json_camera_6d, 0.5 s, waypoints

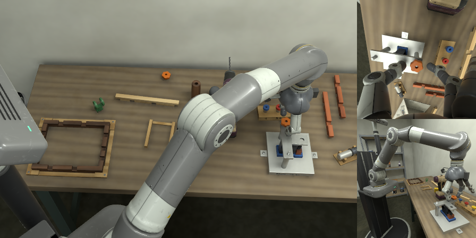R 346 5 1410, 0 57 82, -9 -82 57, 52, tips 0 -38 176, 30 124 157, 0 37 178, -30 125 157. Base. Camera 1282, -1 -57 -82
{"arm": {"position": [0.346, 0.005, 1.410], "rotation": [-0.996, 0.073, -0.046, -0.086, -0.817, 0.569], "gripper": 0.052, "thumb": [0.000, -0.038, 0.176], "index": [0.030, 0.124, 0.157], "middle": [0.000, 0.037, 0.178], "ring": [-0.030, 0.125, 0.157]}, "base": [0.000, 0.000, 0.000]}

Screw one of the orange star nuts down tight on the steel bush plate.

{"arm": {"position": [0.345, 0.005, 1.410], "rotation": [-0.953, 0.251, -0.169, -0.303, -0.780, 0.547], "gripper": 0.028, "thumb": [0.000, -0.026, 0.176], "index": [0.030, 0.124, 0.157], "middle": [0.000, 0.024, 0.178], "ring": [-0.030, 0.125, 0.157]}, "base": [0.000, 0.000, 0.000]}
